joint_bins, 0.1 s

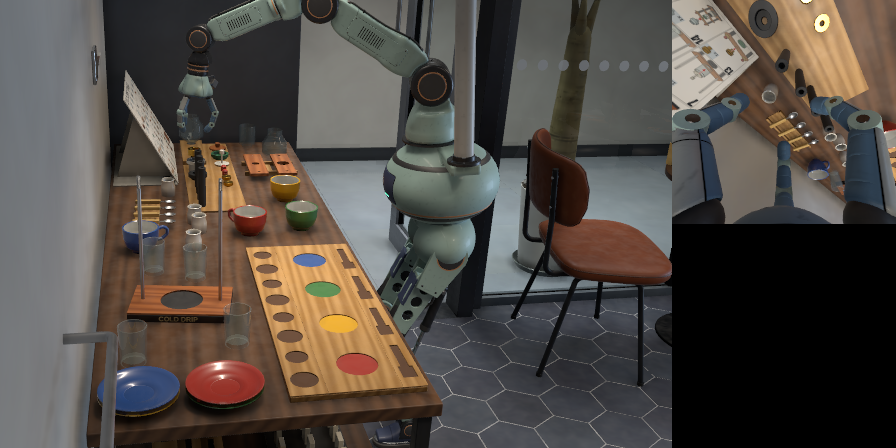R joints 6 47 63 4 59 -128, 657 -59 207, 11 4 -99, -50 86 -2, 75, tips 0 -52 147, 37 21 147, -37 21 147. Torso joints 304. Base. Camera 444 2246 834, -9 -92 -37, -100 7 5

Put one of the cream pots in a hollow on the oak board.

127 138 116 130 127 117 114 128 131 128 127 128 128 128 128 128 128 128 128 128
